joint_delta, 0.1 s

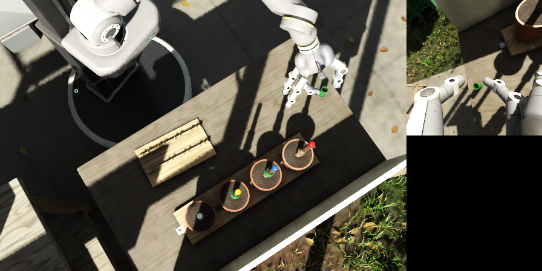R joints -82 80 -93 96 -77 -63 -47, 712 303 136, 62 -5 -78, -54 -75 -38, 40, tips 0 -33 175, 30 125 157, 0 30 178, -30 124 157. Torso joints 676. Base. Camera 673 -256 1443, -12 15 -98, 78 62 -1

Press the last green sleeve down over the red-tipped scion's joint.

R517505521467512477348501t500500500i500500500m500500500r500500501 B500500500
